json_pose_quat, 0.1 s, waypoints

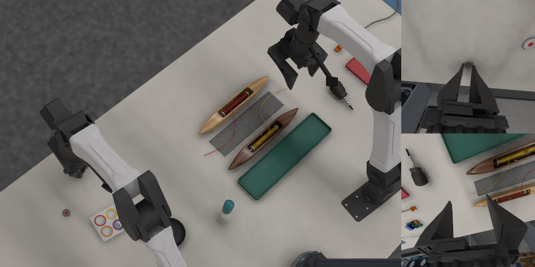R 399 -292 967, -2 4 -100, 1 100 4, 75. L 542 311 863, 19 0 -98, -2 100 0, 19. Camera -44 622 2388, 29 -37 -88, -61 -78 13
{"right": {"position": [0.399, -0.292, 0.967], "rotation": [0.008, -0.004, -1.000, -0.019], "gripper": 0.075}, "left": {"position": [0.542, 0.311, 0.863], "rotation": [0.097, -0.010, 0.995, 0.001], "gripper": 0.019}}

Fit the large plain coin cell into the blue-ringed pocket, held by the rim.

{"left": {"position": [0.531, 0.310, 0.866], "rotation": [0.101, -0.009, 0.995, 0.007], "gripper": 0.018}}
